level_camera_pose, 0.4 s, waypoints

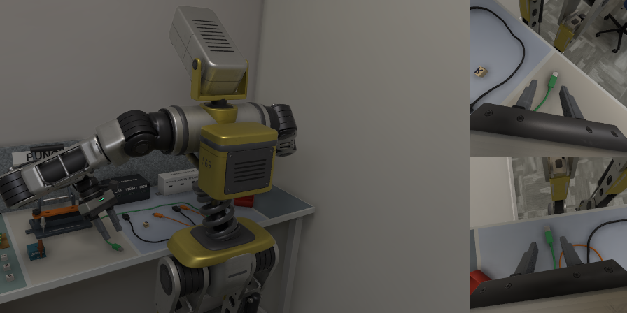R -10 656 1325, 27 91 -31, -76 0 -65, 44. L -334 656 1125, 49 85 -17, -42 6 -91, 45. Base. Camera 707, 3 32 95, 100 -8 0
R498664581527591469424500435044 L417664531549585483458506409045 B500500500

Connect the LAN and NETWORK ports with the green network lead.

R498664581526591469424500435044 L416664530553580471452500412045
